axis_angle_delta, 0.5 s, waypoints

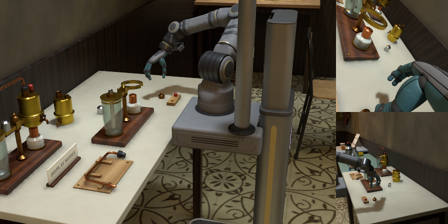R 363 -229 106, -5 9 -99, 84 54 0, 48, tips 13 9 104, 21 70 105, 6 69 105. Base. Camera -230 1491 733, 28 -87 -40, -96 -29 -3

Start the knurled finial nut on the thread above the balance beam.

position: -0.6 -2.9 -5.4; rotation: -0.63 -0.37 0.68 7.8; gripper: 4.9; thumb: 0.0 -0.1 0.0; index: 0.0 0.0 0.0; middle: 0.0 0.1 0.0
base: 0.0 0.0 0.0
